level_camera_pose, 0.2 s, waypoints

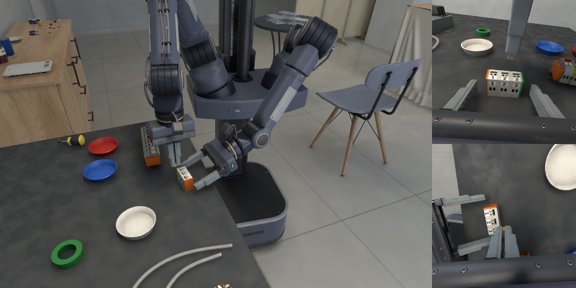R -111 482 612, 1 100 -5, -91 -1 -42, 3. L -70 542 625, -84 32 -44, -46 0 89, 88. Camera 568, 0 57 82, 100 0 0
R472621403501600495409499458003 L483635406416532456454500589088

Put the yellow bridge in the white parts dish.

R467620395502599484406497467000 L490631410416532456454500589088
